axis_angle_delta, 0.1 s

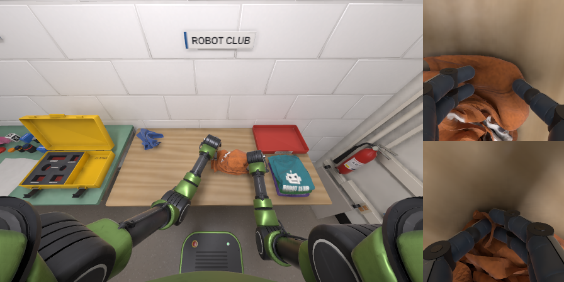R 523 -257 18, 0 7 -100, -65 76 5, 0, tips 0 -10 145, 12 3 147, -12 5 147. L 625 -23 46, 1 -4 -100, 99 -14 2, 44, tips 0 31 145, 12 -30 147, -12 -30 147. Base. Head 0 52. Camera 108 0 856, 61 0 -79, 0 -100 0

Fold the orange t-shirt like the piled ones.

right position: 0.0 0.0 -0.3; rotation: 0.76 0.63 0.14 0.1; thumb: 0.0 1.9 -0.9; index: 0.0 -1.5 -0.7; middle: 0.0 -1.4 -0.7
left position: 0.0 0.0 -1.7; rotation: 0.35 0.33 -0.88 1.5; thumb: 0.0 0.0 0.0; index: 0.0 0.0 0.0; middle: 0.0 0.0 0.0
base: 0.0 0.0 0.0
head: 0.0 0.1
